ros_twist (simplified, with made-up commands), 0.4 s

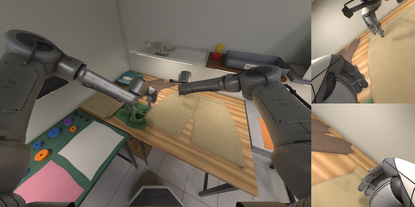R 810 -208 58, 0 1 -100, 92 -39 -1, 40, tips 14 23 134, 25 79 136, 6 79 136, -11 79 131. L 644 24 107, 0 0 -100, -90 43 0, 39, tips 14 -23 135, 24 -79 135, 6 -79 135, -11 -79 131. Base. Head 0 45. Camera 139 -1 611, 70 0 -71, 0 -100 0

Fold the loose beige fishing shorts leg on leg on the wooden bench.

right_twist: {linear: {x: 0.122, y: 0.049, z: -0.032}, angular: {x: 0.01, y: 0.01, z: -0.05}}
right_gripper: {position: 0.040}
right_thumb: {thumb_x: 0.000, thumb_y: 0.000, thumb_z: 0.000}
right_index: {index_x: 0.000, index_y: 0.000, index_z: 0.000}
right_middle: {middle_x: 0.000, middle_y: 0.000, middle_z: 0.000}
right_ring: {ring_x: 0.000, ring_y: 0.000, ring_z: 0.000}
left_twist: {linear: {x: -0.024, y: 0.027, z: -0.114}, angular: {x: 0.01, y: 0.00, z: -0.12}}
left_gripper: {position: 0.039}
left_thumb: {thumb_x: 0.000, thumb_y: 0.000, thumb_z: 0.000}
left_index: {index_x: 0.000, index_y: 0.000, index_z: 0.000}
left_middle: {middle_x: 0.000, middle_y: 0.000, middle_z: 0.000}
left_ring: {ring_x: 0.000, ring_y: 0.000, ring_z: 0.000}
cmd_vel: {linear: {x: 0.000, y: 0.000}, angular: {z: 0.000}}
head: {pan: 0.00, tilt: 0.00}
